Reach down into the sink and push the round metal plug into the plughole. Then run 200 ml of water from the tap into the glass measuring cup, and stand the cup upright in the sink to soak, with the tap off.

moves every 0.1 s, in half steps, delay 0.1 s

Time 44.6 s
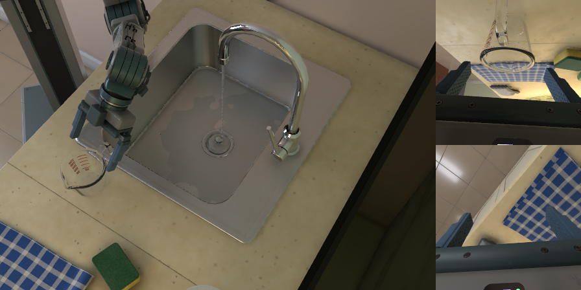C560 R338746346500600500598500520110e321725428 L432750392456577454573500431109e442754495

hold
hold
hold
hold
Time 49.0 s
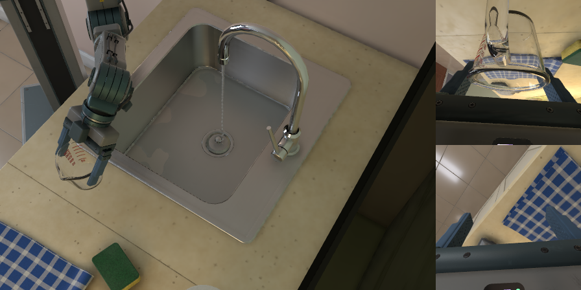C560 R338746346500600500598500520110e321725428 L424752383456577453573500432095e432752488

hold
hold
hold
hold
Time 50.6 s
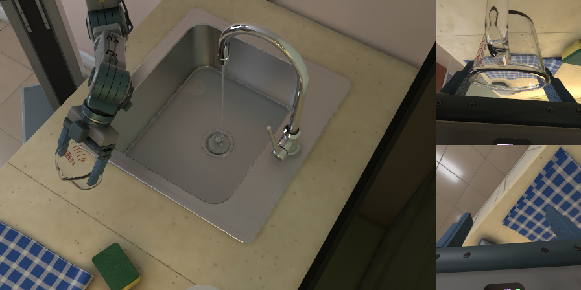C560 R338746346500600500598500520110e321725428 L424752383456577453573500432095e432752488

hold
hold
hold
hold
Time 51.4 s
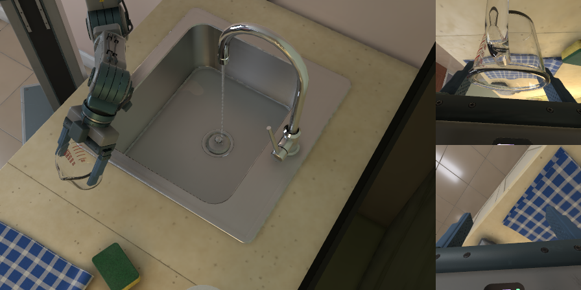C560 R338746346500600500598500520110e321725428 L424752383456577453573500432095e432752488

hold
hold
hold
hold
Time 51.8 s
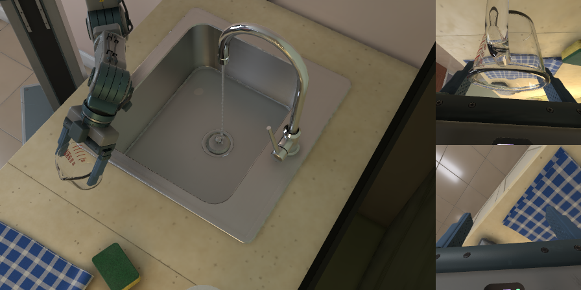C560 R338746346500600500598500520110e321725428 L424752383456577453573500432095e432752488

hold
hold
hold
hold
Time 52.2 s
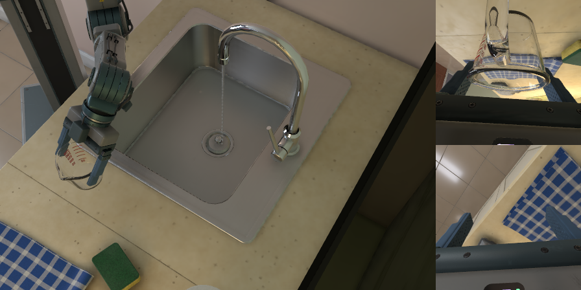C560 R338746346500600500598500520110e321725428 L424752383456577453573500432095e432752488

hold
hold
hold
hold
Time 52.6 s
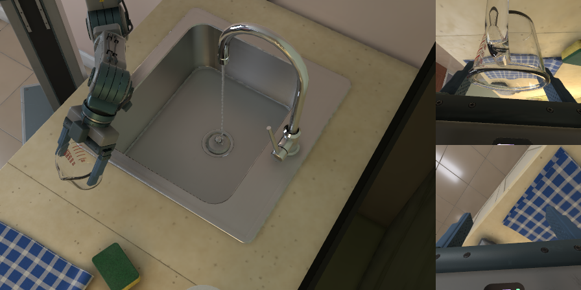C560 R338746346500600500598500520110e321725428 L424752383456577453573500432095e432752488

hold
hold
hold
hold
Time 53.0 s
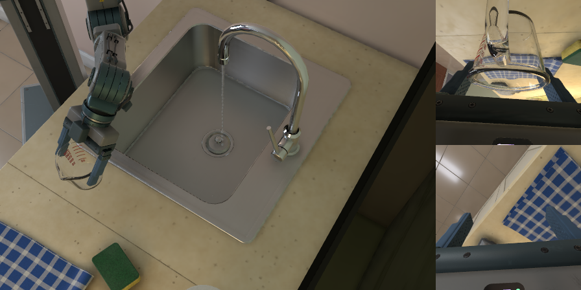C560 R338746346500600500598500520110e321725428 L424752383456577453573500432095e432752488

hold
hold
hold
L525492516500490500500
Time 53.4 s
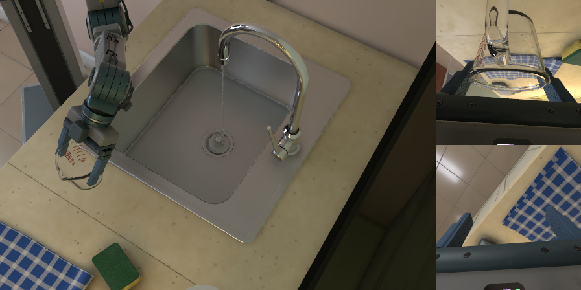C560 R338746346500600500598500520110e321725428 L424752383456577453573500432095e432752488

L552492528500478500500
L586490544500464500500
L605490554500456500500
L614490563500450500500
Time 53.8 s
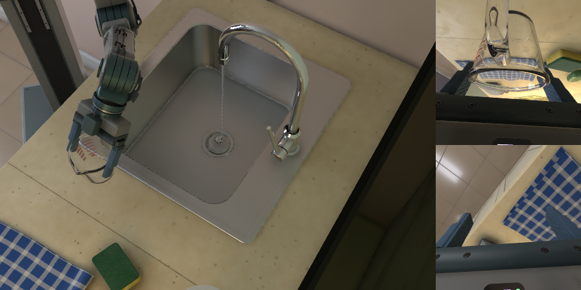C560 R338746346500600500598500520110e321725428 L433752387463577447582500442095e437754493

L614494565500448500500
L599498564500450500500
L583500559500454500500
L574506560500454500500
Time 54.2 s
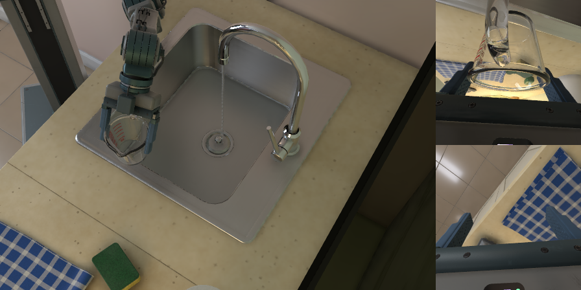C560 R338746346500600500598500520110e321725428 L452751398480577439595500469095e453755508

L572510565499452498500
L572516572499448498500
L569518576500444500500
L565522576500444500500
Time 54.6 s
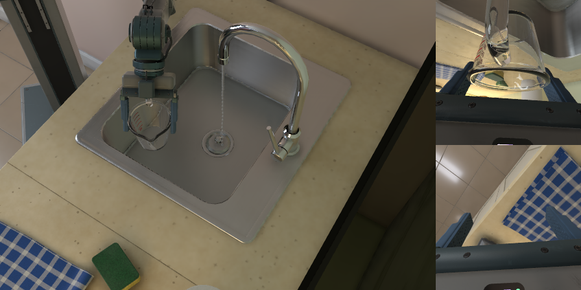C560 R338746346500600500598500520110e321725428 L464754409499577436600500498095e462754523

L559524575500444500500
L556528572500444500500
L555528570500444500500
L555528568500444500500
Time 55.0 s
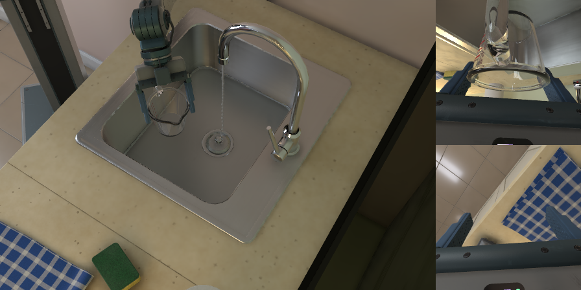C560 R338746346500600500598500520110e321725428 L475759421520577439595500531095e466752537

L558528564500444500500
L561528558500444500500
L565526551502442499500
L567524543502444499500
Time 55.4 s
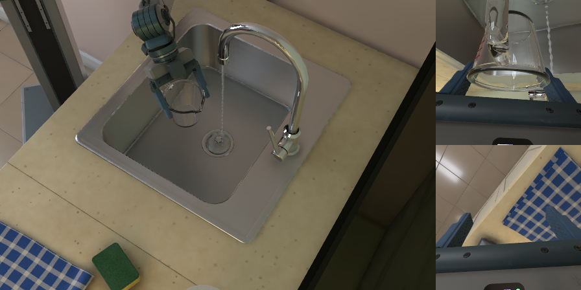C560 R338746346500600500598500520110e321725428 L485765432538577448580500560095e466751546

L569522535500444500500
L564516522500448500500
L558510514500454500500
L549504505500460500500
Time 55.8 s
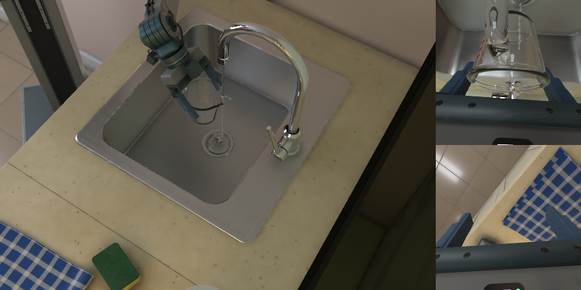C560 R338746346500600500598500520110e321725428 L497769437553577464557500582095e467750546

L540500498500466500500
L526496497500476500500
hold
hold
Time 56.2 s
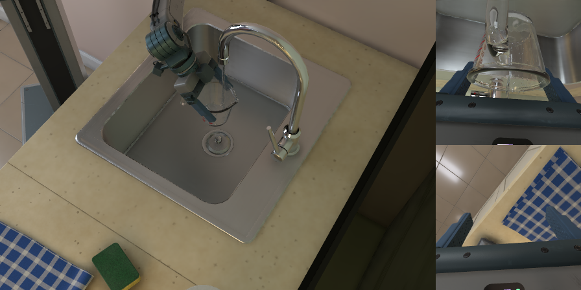C560 R338746346500600500598500520110e321725428 L504770437559577474540500592095e468751539

hold
hold
hold
hold
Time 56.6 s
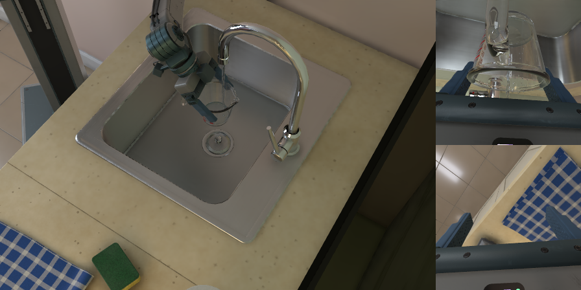C560 R338746346500600500598500520110e321725428 L504770437559577475539500592095e468751538

L496494502
hold
hold
hold
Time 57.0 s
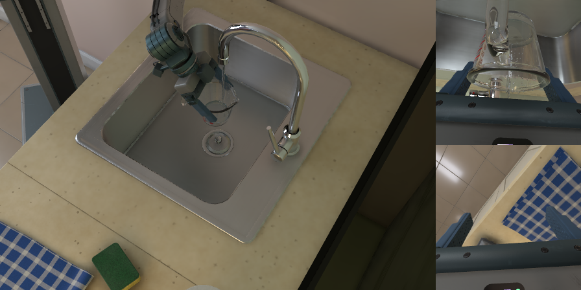C560 R338746346500600500598500520110e321725428 L504770437559577475540500592095e468751538

hold
hold
hold
hold
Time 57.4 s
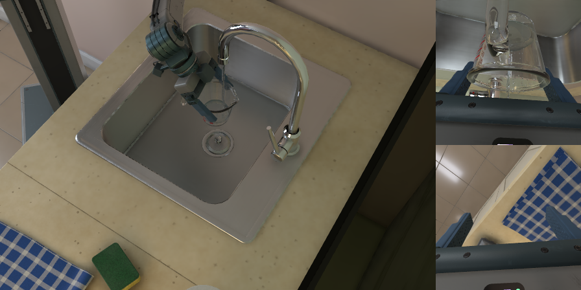C560 R338746346500600500598500520110e321725428 L504770437559577475540500592095e468751538

hold
hold
hold
hold
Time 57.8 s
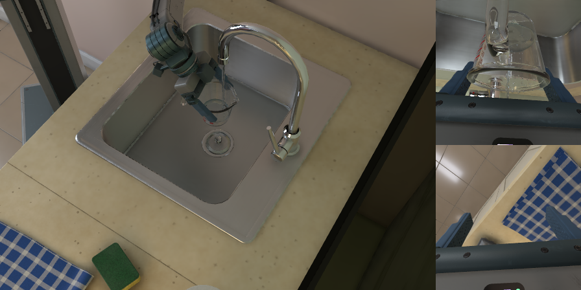C560 R338746346500600500598500520110e321725428 L504770437559577475540500592095e468751538

hold
hold
hold
hold
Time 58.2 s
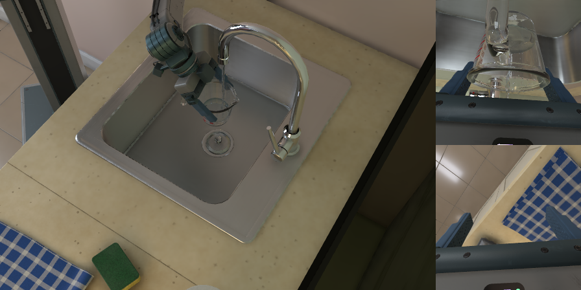C560 R338746346500600500598500520110e321725428 L504770437559577475540500592095e468751538

hold
hold
hold
hold
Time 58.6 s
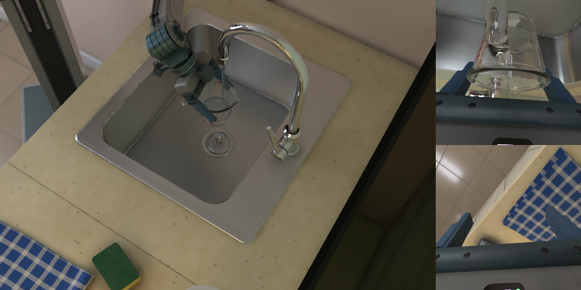C560 R338746346500600500598500520110e321725428 L504770437559577475540500592095e468751538

hold
hold
hold
hold
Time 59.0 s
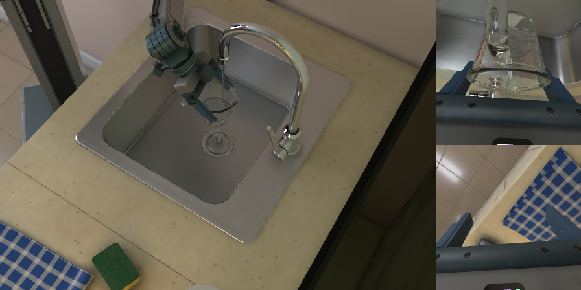C560 R338746346500600500598500520110e321725428 L504770437559577475540500592095e468751538

hold
hold
hold
hold
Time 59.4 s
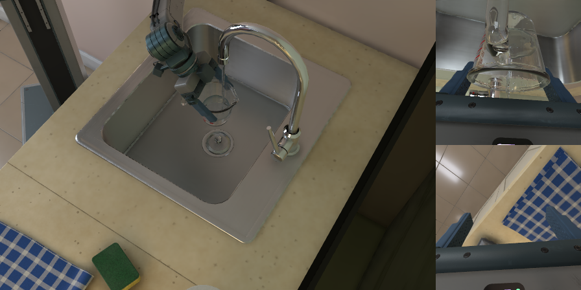C560 R338746346500600500598500520110e321725428 L504770437559577475540500592095e468751538

hold
hold
hold
hold
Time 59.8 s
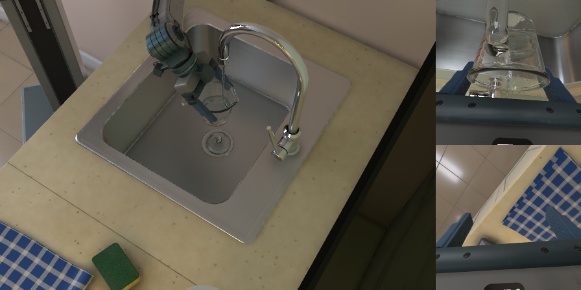C560 R338746346500600500598500520110e321725428 L504770437559577475540500592095e468751538

hold
hold
hold
hold
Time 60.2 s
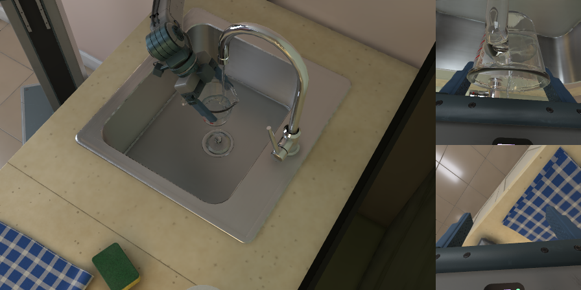C560 R338746346500600500598500520110e321725428 L504770437559577475540500592095e468751538

hold
hold
hold
hold
